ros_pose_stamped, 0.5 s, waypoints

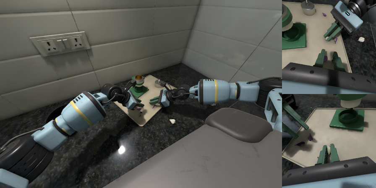R 510 -292 21, 53 57 -63, 73 -68 0, 12. L 498 -203 66, 0 -68 -74, -100 1 0, 26. Base. Head -27 45. Camera 168 -37 513, 63 -32 -71, -46 -89 0
right_pose: {position: {x: 0.5102, y: -0.2915, z: 0.0213}, orientation: {x: -0.829, y: -0.360, z: -0.393, w: 0.171}}
right_gripper: {position: 0.0116}
left_pose: {position: {x: 0.4978, y: -0.2027, z: 0.0660}, orientation: {x: 0.656, y: -0.662, z: 0.257, w: 0.257}}
left_gripper: {position: 0.0264}
base: {forward: 0.0000, left: 0.0000, turn_left: 0.000}
head: {pan: -0.473, tilt: 0.785}

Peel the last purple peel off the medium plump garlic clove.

right_pose: {position: {x: 0.5101, y: -0.2915, z: 0.0228}, orientation: {x: -0.829, y: -0.360, z: -0.393, w: 0.171}}
right_gripper: {position: 0.0108}
left_pose: {position: {x: 0.4976, y: -0.2027, z: 0.0663}, orientation: {x: 0.656, y: -0.662, z: 0.257, w: 0.257}}
